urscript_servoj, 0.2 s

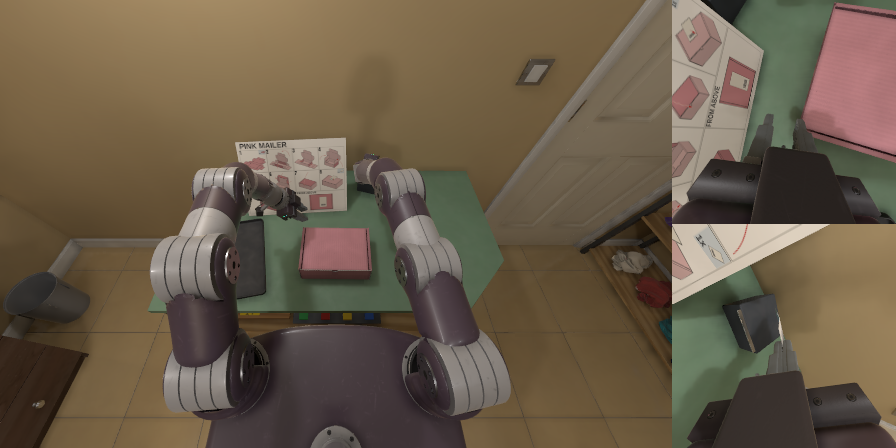R joints -11 78 -7 60 87 -22 -159, 770 -141 936, 77 -24 -59, 56 -17 81, 0. L joints 4 46 38 57 52 38 -133, 584 120 874, 23 -46 -86, -97 -10 -21, 30. Torso joints 742. Base. Head 0 54. Camera 17 1 1608, 58 0 -81, 0 -100 0
servoj([-0.1853, 1.3529, -0.1189, 1.0464, 1.5115, -0.3853, -2.7814]) # right
rq_move(254) # right
servoj([0.0728, 0.8049, 0.6616, 1.0026, 0.8994, 0.6556, -2.3218]) # left
rq_move(173) # left
set_torso([0.742])
set_base([0.000, 0.000, 0.0000])
set_head([-0.0003, 0.9501])

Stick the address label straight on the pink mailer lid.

servoj([-0.1922, 1.2964, -0.0809, 1.1128, 1.4120, -0.3917, -2.6706]) # right
rq_move(255) # right
servoj([0.0729, 0.8031, 0.6635, 1.0038, 0.9013, 0.6544, -2.3243]) # left
